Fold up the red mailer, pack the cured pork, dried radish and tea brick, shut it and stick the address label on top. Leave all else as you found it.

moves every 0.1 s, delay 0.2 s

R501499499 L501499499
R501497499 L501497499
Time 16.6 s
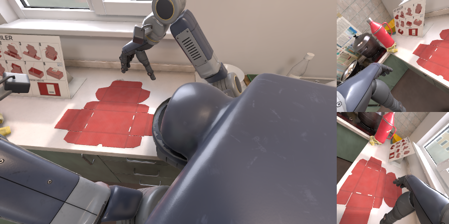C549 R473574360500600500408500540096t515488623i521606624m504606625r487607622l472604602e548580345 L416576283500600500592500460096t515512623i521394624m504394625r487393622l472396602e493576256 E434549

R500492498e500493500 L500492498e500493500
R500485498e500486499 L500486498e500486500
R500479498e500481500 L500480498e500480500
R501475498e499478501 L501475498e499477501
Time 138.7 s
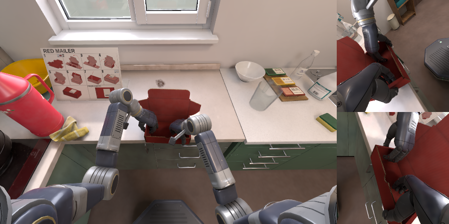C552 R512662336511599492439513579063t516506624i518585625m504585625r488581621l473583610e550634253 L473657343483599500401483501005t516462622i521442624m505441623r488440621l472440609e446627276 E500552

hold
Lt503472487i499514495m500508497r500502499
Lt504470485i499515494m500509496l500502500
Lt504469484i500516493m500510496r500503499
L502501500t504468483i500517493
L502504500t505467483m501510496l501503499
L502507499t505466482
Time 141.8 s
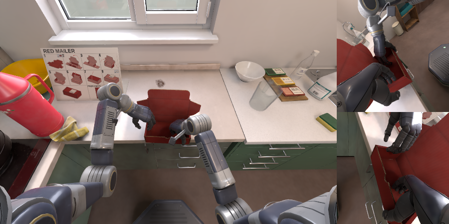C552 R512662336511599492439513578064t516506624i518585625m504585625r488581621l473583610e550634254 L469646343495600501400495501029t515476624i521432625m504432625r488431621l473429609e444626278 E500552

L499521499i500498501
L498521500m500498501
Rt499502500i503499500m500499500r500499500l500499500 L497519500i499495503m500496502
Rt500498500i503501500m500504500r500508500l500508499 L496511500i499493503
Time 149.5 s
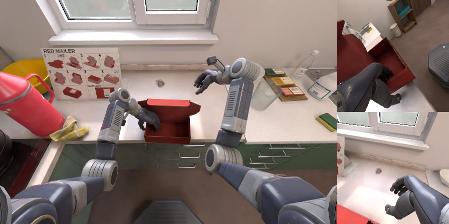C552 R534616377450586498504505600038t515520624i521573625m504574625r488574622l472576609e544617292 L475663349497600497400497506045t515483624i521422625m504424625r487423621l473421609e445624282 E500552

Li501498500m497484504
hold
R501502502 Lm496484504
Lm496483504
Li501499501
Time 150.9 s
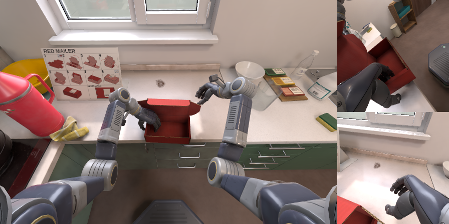C552 R538634371448585498505505600038t515520624i521573625m504574625r488574622l472576609e546625280 L475663349497600496400497506045t515483624i522422626m503423625r487423621l473421609e445624282 E500552

R491504474500500507500
R488504481500500512500t501498500
R487504487500501516500 Li499501499m500483504
R488503493500501518500t501495501
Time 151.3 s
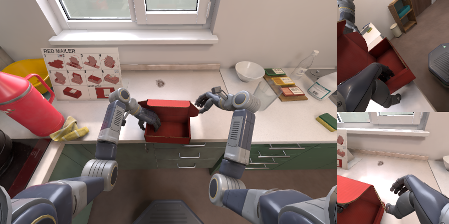C552 R534635360438579499505505600035t514524624i521573625m504574625r488574622l472576609e546630269 L475663349497600497400497506045t515483624i522422626m503423625r487423621l473421609e445624282 E500552

R487502498501501518500t501494501
R485502501501501518500t501494501 Li500501500
R482501503501501517500t501498500r500499500l500499500
R476501503503501513500t502506499i500498500m500499500
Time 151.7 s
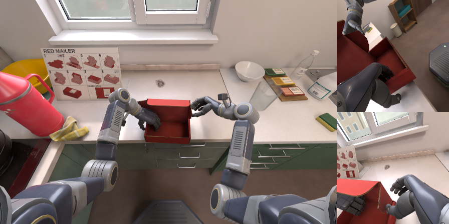C552 R528635358419559501505505600039t514520624i521573625m504574625r488574622l472576609e547632263 L475663349497600498400497505044t515483624i521423625m504423625r487423621l473421609e445624282 E500552

R473500502505500508500t502514498i499495499m500497499r500496500l500496500 Li500500501
R482501501504500504500t503521496i499491499m500495499l500497500
R493501503t502512497i500495499m500497499r500496500l500496500
R499501504t502506499i500495500m500497500r500495500l500495500
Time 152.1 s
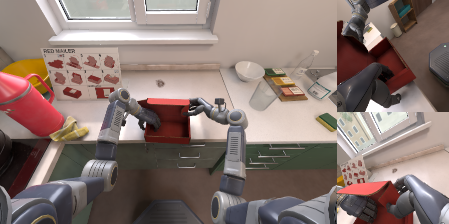C552 R518634359412547504505500600024t514531623i521569624m504571624r488571622l472573609e546633258 L475663349497600497400497505045t515483624i521423626m504423625r487423621l473421609e445624282 E500552

R500500504t501504500i500494499m500497500r500495500l500495500
R501500504t500502500i500495499
R500501504t500505499i500496499m500497500r500497500l500497500
R500501504i500496500m500497500r500497500l500497500
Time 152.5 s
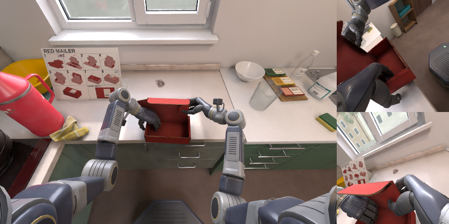C552 R518634360412547504505500600017t515534623i521565624m504567624r488566622l472568609e546633259 L475663349497600497400497505045t515483624i521423626m504423625r487423621l473421609e445624282 E500552

R501500504t500506499e495499504 Li500500499m499483504
R501500504t500506499m500498500r500498500l500498500
R500501504t500507498i500496499m500498500r500497500l500497500
R501501505i500496499m500498500
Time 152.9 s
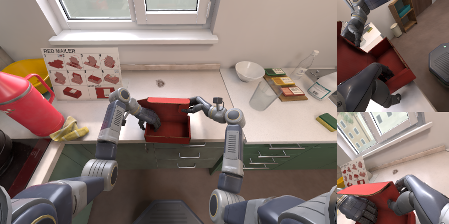C552 R518634361412547504505500600012t515536623i521562625m504564624r488563622l472565609e545632261 L475663349497600497400497505045t515483624i521424625m504423625r487423621l473421609e445624282 E500552

Rt499506498i500496499m500498500r500498500l500498500 Li500500501
R500500503 Lm498483504
Rt499506499m500499500r500499500l500499500
R501501500m500499500r500499500l500499500
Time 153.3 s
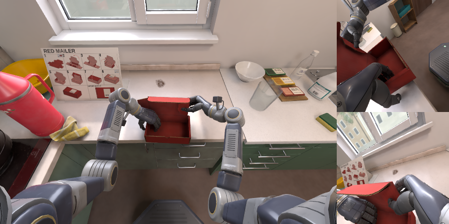C552 R518634363412547505505500600008t515538622i521560624m504562624r488560622l472562609e545632262 L475663349497600497400497505045t515483624i521423626m504423625r487423621l473421609e445624282 E500552

R501501499i500498500m500499500r500498500l500498500
R500501498t500504499i500497500m500498500
R500501498t500502500i500498500m500499500
R500501498t500501500i500500499m500501500r500500499l500501500
